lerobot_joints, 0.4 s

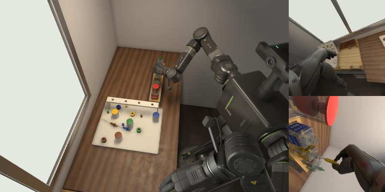R joints 88 99 -121 129 4 -98 46, 233 -607 189, -38 -83 -42, 91 -41 -1, 0, tips 16 37 124, 17 58 125, 7 45 62, -10 43 56, -22 41 51. L joints 110 39 -55 87 74 -112 40, 478 234 560, 0 0 -100, -100 0 0, 96, tips 15 12 123, 21 -106 124, 4 -106 125, -13 -107 122, -28 -104 102. Torso joints 353. Base. Camera 618 339 1154, -17 -59 -79, -96 28 0
{"right_j1.pos": 87.8, "right_j2.pos": 98.8, "right_j3.pos": -121.1, "right_j4.pos": 129.1, "right_j5.pos": 4.4, "right_j6.pos": -98.2, "right_j7.pos": 46.4, "right_grip.pos": 0, "right_thumb_x.pos": 16.5, "right_thumb_y.pos": 37.2, "right_thumb_z.pos": 124.5, "right_index_x.pos": 16.7, "right_index_y.pos": 57.9, "right_index_z.pos": 125.3, "right_middle_x.pos": 6.6, "right_middle_y.pos": 45.2, "right_middle_z.pos": 62.2, "right_ring_x.pos": -10.2, "right_ring_y.pos": 42.6, "right_ring_z.pos": 56.2, "right_little_x.pos": -21.9, "right_little_y.pos": 41.4, "right_little_z.pos": 51.1, "left_j1.pos": 109.6, "left_j2.pos": 39.2, "left_j3.pos": -54.8, "left_j4.pos": 87.0, "left_j5.pos": 73.8, "left_j6.pos": -112.4, "left_j7.pos": 40.2, "left_grip.pos": 100, "left_thumb_x.pos": 15.0, "left_thumb_y.pos": 12.0, "left_thumb_z.pos": 123.1, "left_index_x.pos": 21.1, "left_index_y.pos": -105.7, "left_index_z.pos": 124.2, "left_middle_x.pos": 4.0, "left_middle_y.pos": -106.2, "left_middle_z.pos": 125.3, "left_ring_x.pos": -12.5, "left_ring_y.pos": -106.9, "left_ring_z.pos": 121.5, "left_little_x.pos": -28.1, "left_little_y.pos": -104.4, "left_little_z.pos": 102.2, "t1.pos": 353.0, "forward.pos": 0.0, "left.pos": 0.0, "turn_left.pos": 0.0}

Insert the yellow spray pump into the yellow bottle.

{"right_j1.pos": 84.5, "right_j2.pos": 94.6, "right_j3.pos": -124.6, "right_j4.pos": 125.6, "right_j5.pos": 3.3, "right_j6.pos": -97.6, "right_j7.pos": 53.4, "right_grip.pos": 0, "right_thumb_x.pos": 18.1, "right_thumb_y.pos": 54.1, "right_thumb_z.pos": 118.5, "right_index_x.pos": 18.8, "right_index_y.pos": 41.3, "right_index_z.pos": 119.1, "right_middle_x.pos": 6.6, "right_middle_y.pos": 45.2, "right_middle_z.pos": 62.1, "right_ring_x.pos": -10.6, "right_ring_y.pos": 42.1, "right_ring_z.pos": 56.0, "right_little_x.pos": -21.3, "right_little_y.pos": 41.0, "right_little_z.pos": 51.4, "left_j1.pos": 109.6, "left_j2.pos": 39.2, "left_j3.pos": -54.8, "left_j4.pos": 87.0, "left_j5.pos": 73.8, "left_j6.pos": -112.4, "left_j7.pos": 40.1, "left_grip.pos": 100, "left_thumb_x.pos": 15.0, "left_thumb_y.pos": 12.0, "left_thumb_z.pos": 123.1, "left_index_x.pos": 21.1, "left_index_y.pos": -105.7, "left_index_z.pos": 124.2, "left_middle_x.pos": 4.0, "left_middle_y.pos": -106.2, "left_middle_z.pos": 125.3, "left_ring_x.pos": -12.5, "left_ring_y.pos": -106.9, "left_ring_z.pos": 121.5, "left_little_x.pos": -28.1, "left_little_y.pos": -104.4, "left_little_z.pos": 102.2, "t1.pos": 353.0, "forward.pos": -0.2, "left.pos": 0.0, "turn_left.pos": 0.0}
